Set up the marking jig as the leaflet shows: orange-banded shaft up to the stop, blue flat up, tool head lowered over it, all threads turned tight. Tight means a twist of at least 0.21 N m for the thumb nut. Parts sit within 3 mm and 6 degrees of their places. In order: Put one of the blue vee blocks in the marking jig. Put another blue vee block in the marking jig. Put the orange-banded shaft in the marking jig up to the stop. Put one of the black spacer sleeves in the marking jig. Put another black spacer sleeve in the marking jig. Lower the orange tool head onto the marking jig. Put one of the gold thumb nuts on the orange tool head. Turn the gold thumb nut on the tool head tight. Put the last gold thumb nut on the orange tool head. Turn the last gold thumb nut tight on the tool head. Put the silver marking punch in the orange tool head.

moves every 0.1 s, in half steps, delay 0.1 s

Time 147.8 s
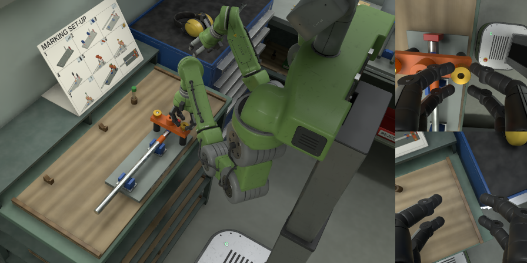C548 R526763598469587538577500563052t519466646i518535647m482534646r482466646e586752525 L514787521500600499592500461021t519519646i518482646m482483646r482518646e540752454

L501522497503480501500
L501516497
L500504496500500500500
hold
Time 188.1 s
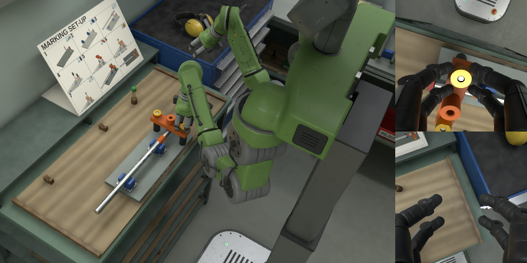C548 R527763598469587538577500563052t519466646i518535647m482534646r482466646e586751525 L514791521500600500485500401021t519518646i518481647m482482647r482519647e540752452

L501500497502388499500e497500499
L501500497502388499500
L499500494500388500500
L498502497500388500500
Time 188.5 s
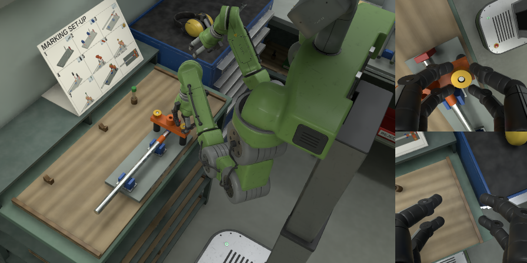C548 R527763598469587538577500563052t519466646i518535647m482534646r482466646e586751525 L515791521500600500556500417021t519519646i518481647m482483646r482519647e540752452

L499502498500396500500e496512505
L501500497500436500500
L501500497500478500500
Li500497500
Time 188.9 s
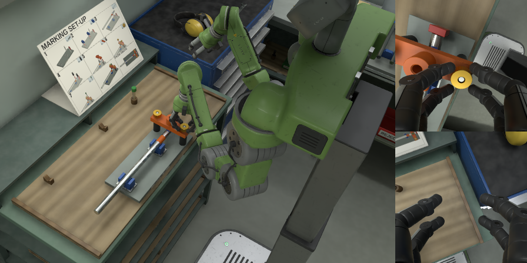C548 R526763598469587538577500563052t519466646i518535647m482534646r482466646e586752525 L514791521500600500599500483018t519519646i518484646m482482647r482519647e540755453

Li500496501
Lt500498500i500501501m500503500r500496500
L498502497500502500500t500496500i500503501m500505500r500494500
L498504497500504500500t500496500i500504500m500505500
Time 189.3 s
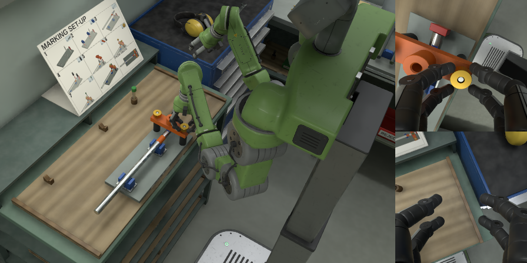C548 R527763598469587538577500563052t519466646i518535647m482534646r482466646e586752525 L514792521500600500599500485018t519518646i518484646m482482647r482518647e540755453

L501502497500504500500t500496500i500505500m500505500r500494499
L501502497500512500500t500501500i500502500m500505500r500494499
L501500497500548500500t500501500i500499500m500505500r500499500
L501500497500580500500t500499500i500502499m500502499r500497499
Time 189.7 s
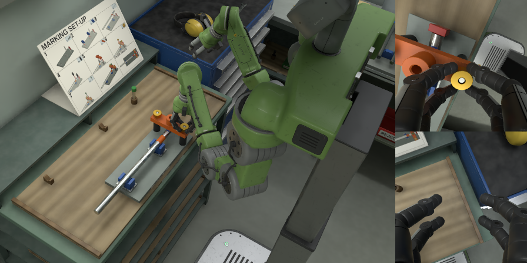C548 R526763598469587538577500563052t519466646i518535647m482534646r482466646e586752525 L514792521500600500598500482011t519515647i518487647m482487647r482514647e540755453

L501500497502572499500t500491497i500513495m500510495r500488495
L501500497502548499500t500484493i500524489m500519489r500478489
L501498497500536500500t500483492i500525487m500521489r500477488
L501498497500534500500t499488495i500519491m500515493r500482492
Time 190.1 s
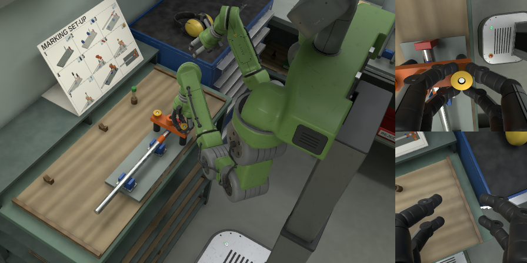C548 R526763598469587538577500563052t519466646i518535647m482534646r482466646e586752525 L514793521501600500579500438009t519513646i518488647m482492645r482510646e540754452

L502496496501534502500m500514493r500483492
L502496496501540502500
L502496496500564500500t499489495i500520490m500514492r500483491
L502496496500590500500t499487494i500523488m500517491r500481490
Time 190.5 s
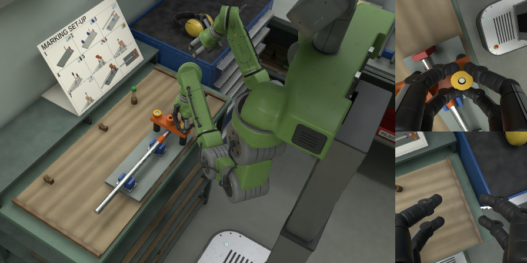C548 R526763598469587538577500563052t519466646i518535647m482534646r482466646e586752525 L514793521500600500556500417005t520511645i518489646m482495644r482508645e540753452

L502496496500602500500t498486493i500526486m500519489r500478488
L501496495500600500500t498486492i500527485m500520488r500478487
L501496495500576500500r500479488
L502498496500484500500t497488493
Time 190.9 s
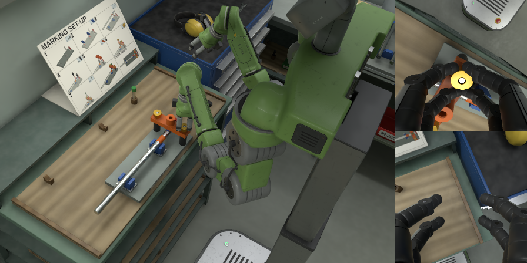C548 R526763599469587538577500563052t519466646i518535647m482534646r482466646e586752525 L514793521500600500488500401003t521508644i518488646m482497643r482506644e541751451

Lt497488494i500529485m500518489r500477487
L501496495
hold
hold
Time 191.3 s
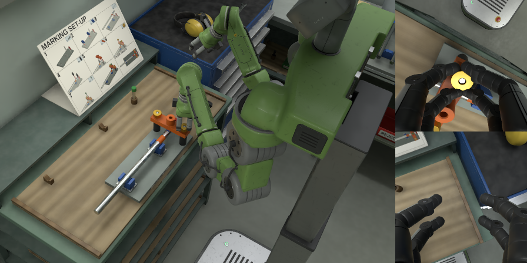C548 R526763598469587538577500563052t519466646i518535647m482534646r482466646e586752525 L514793521500600500494500400000t521507644i518491646m482498643r482506645e541751451

L501496495500516500500
L501496495500538500500
L501496495500560500500
L501496497500578500500
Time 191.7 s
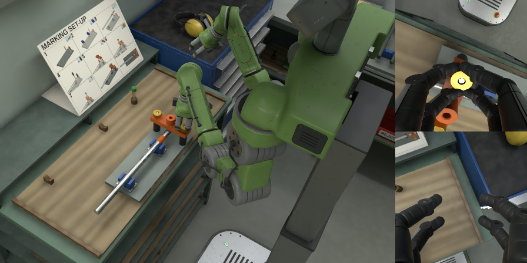C548 R526763598469587538577500563052t519466646i518535647m482534646r482466646e586752525 L514793521500600500484500401000t521505643i518490646m482499643r482506645e541751451

L501498497500488500500
Li500530484m500516490r500473486
hold
hold
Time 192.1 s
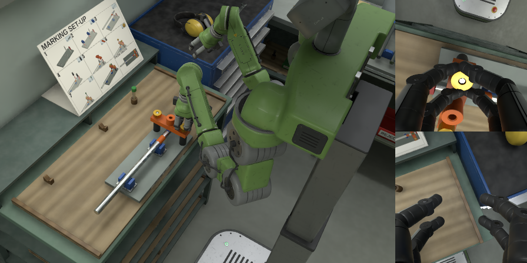C548 R527763598469587538577500563052t519466646i518535647m482534646r482466646e586752525 L514793521500600501472500404000t522504643i518491646m482500643r482507645e541751451

hold
L501498495500506500500
L501498495500516500500
L500498496500522500500
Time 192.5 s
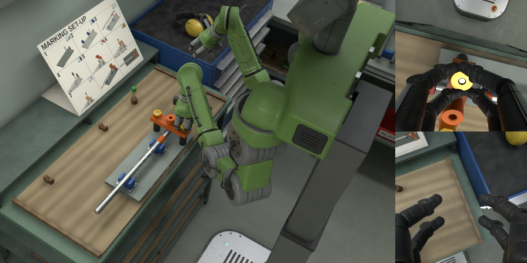C548 R526763598469587538577500563052t519466646i518535647m482534646r482466646e586752525 L514793521500600501467501405000t522503643i518491646m482500643r482507646e541751451

L500498496500526500500
L500498496500528500500
L500498496500526500500
L500498496500490500500
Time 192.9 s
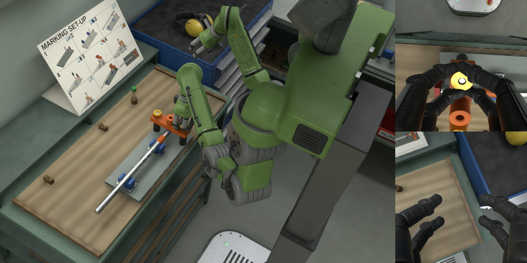C548 R526763598469587538577500563052t519466646i518535647m482534646r482466646e586752525 L514793521500600501450501413000t522501642i518490647m482502642r482510647e541750451

hold
hold
hold
hold
R478506490t500504500i500495500m500496500r500505500 Lt498493496i500526486m500513492r500474485
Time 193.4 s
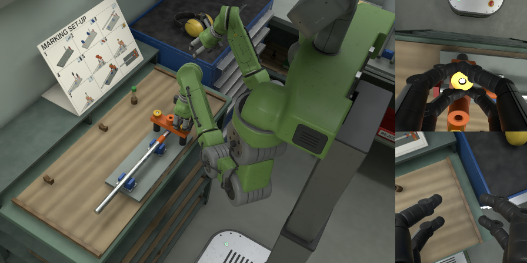C548 R526763598469587538577500563052t519466646i518535647m482534646r482466646e586752525 L514793521500600501456501410000t522502642i518491647m482502642r482510647e541750451

R452516481500498500500t500508499i500488498m500488498r500512498 Lt498502500i500512494m500500499r500487493
R427526473t500502500i500498500m500498500r500502500 L500498496t498513503i500496499m500485503r500503498
R408530468500498500500t500506499i500492498m500493499r500507499 L500494496t498517504i500490500m500479504r500509499
R397534465499496498500t500499501i500502501m500503501r500497501 L501474497t497519505i500490500m500476505
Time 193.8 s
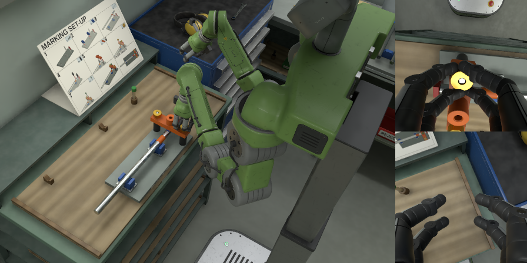C548 R517767596469587538577500564039t519472646i518527646m482527646r482473646e582752525 L514793521500600501456501410000t523503642i518489646m482501642r482510646e541750451

R397536465 L497450495501502502500t497516504i500491500m500474505r500507501
R397536465498496501500 L465446479505520509500t497505501i500496500m500485503
R397536465i500502500 L428454463509540516500t498499500i500499500m500498501
R396536463501496502500 L405466451509550520500i500502500m500504500
